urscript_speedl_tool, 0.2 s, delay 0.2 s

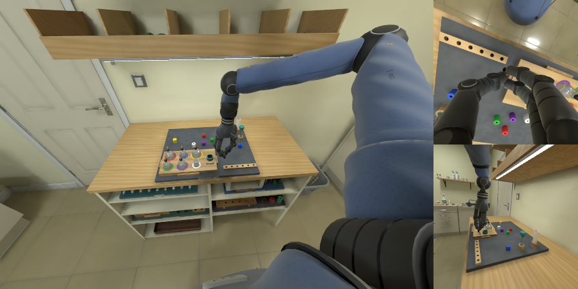R 39 548 556, -5 99 -9, -92 -8 -38, 0, tips 0 -8 176, 15 10 178, -15 6 177. Base. Head -20 41. Camera 676, 0 66 75, 100 0 0

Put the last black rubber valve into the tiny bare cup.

speedl(in_tool([-0.087, 0.221, -0.011, 0.00, 0.00, 0.00]), a=5)
rq_move(255)
set_thumb([0.000, 0.000, 0.000])
set_index([0.000, 0.000, 0.000])
set_middle([0.000, 0.000, 0.000])
set_base([0.000, 0.000, 0.00])
set_head([0.00, 0.00])
